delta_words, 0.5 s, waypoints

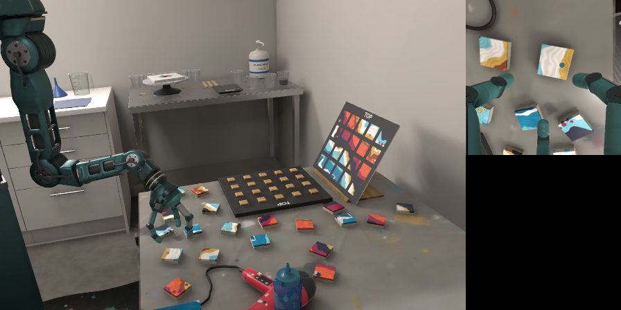R -211 637 1002, 16 98 -8, -86 18 48, 89, tips 0 -53 152, 46 26 152, -45 26 152. Base. Camera 705, -2 37 93, 100 6 0

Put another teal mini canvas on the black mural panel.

R right 20 down 1 near 188 tipaway 6 cw 26 tipleft 8 open 1t500500500i500500500m501499500
